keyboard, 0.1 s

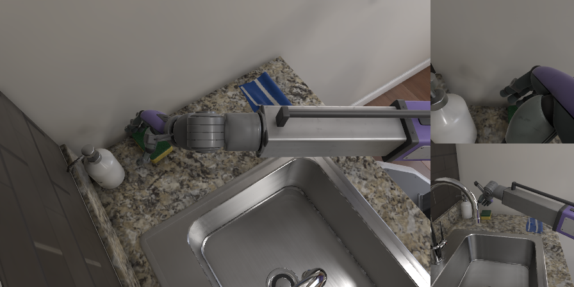R -210 694 338, -60 75 -26, -36 3 93, 75, tips 15 3 122, 21 93 122, 4 93 123, -12 93 120, -28 93 103. Camera 1709, -3 90 43, 100 4 0

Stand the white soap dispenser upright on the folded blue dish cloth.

> a5 r1 s3 q1 j1 z13 thumb 0 -3 0 index 0 3 -1 middle 0 3 0 ring 0 2 0 little 0 2 -1
